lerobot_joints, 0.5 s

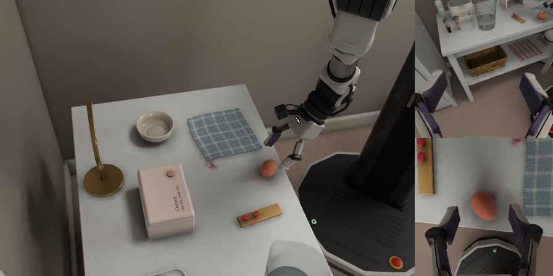R joints 88 -5 112 -153 -51 21, 438 -286 68, 41 -31 -86, -60 -80 0, 68. L joints 101 45 91 68 -65 2, 508 356 232, 43 -83 -35, -90 -41 -13, 96. Torso joints 845. Camera 1156 -113 912, -59 -30 -75, -51 86 5
{"right_j1.pos": 88.1, "right_j2.pos": -5.5, "right_j3.pos": 112.1, "right_j4.pos": -153.4, "right_j5.pos": -51.4, "right_j6.pos": 20.7, "right_grip.pos": 71, "left_j1.pos": 100.6, "left_j2.pos": 45.4, "left_j3.pos": 90.7, "left_j4.pos": 68.2, "left_j5.pos": -64.6, "left_j6.pos": 1.5, "left_grip.pos": 100, "t1.pos": 845.0}

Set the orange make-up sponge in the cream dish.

{"right_j1.pos": 82.6, "right_j2.pos": -3.6, "right_j3.pos": 103.9, "right_j4.pos": -153.4, "right_j5.pos": -49.5, "right_j6.pos": 18.1, "right_grip.pos": 71, "left_j1.pos": 100.6, "left_j2.pos": 45.4, "left_j3.pos": 90.7, "left_j4.pos": 68.2, "left_j5.pos": -64.7, "left_j6.pos": 1.5, "left_grip.pos": 100, "t1.pos": 845.1}
